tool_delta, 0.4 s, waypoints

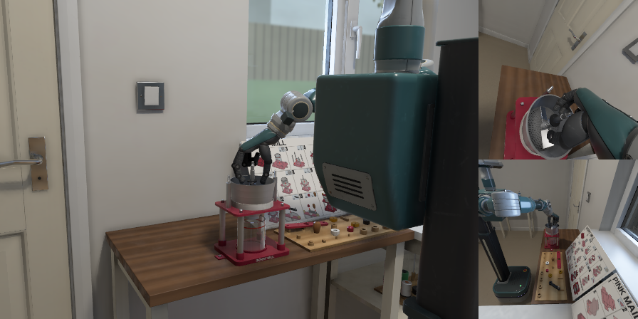R 39 241 1061, -2 100 -2, -99 -2 14, 39, tips 15 19 125, 24 74 126, 6 74 126, -10 40 66, -22 40 59. Base. Camera 445, 0 18 98, 100 -2 0

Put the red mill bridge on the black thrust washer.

R488490435500500506499t500500500i500500500m500500500r500500500l501500501
